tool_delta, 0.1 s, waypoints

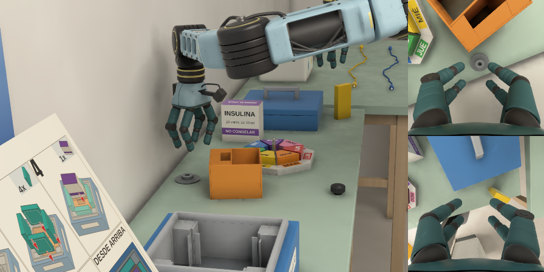R 326 363 1800, -3 100 3, 54 -1 84, 46, tips 19 -31 131, 19 31 131, -19 31 131, -19 -31 131. L -45 454 1428, -2 100 -1, -64 -3 -77, 39, tips 19 28 131, 19 -27 131, -19 -27 131, -19 27 131. Base. Camera 545, -1 30 95, 100 4 0

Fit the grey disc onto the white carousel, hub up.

R500500500500500500501t500500500i500500500m500500500r500500500 L490513528503501478499t500499500i500500500m500500500r500501500 B500500500
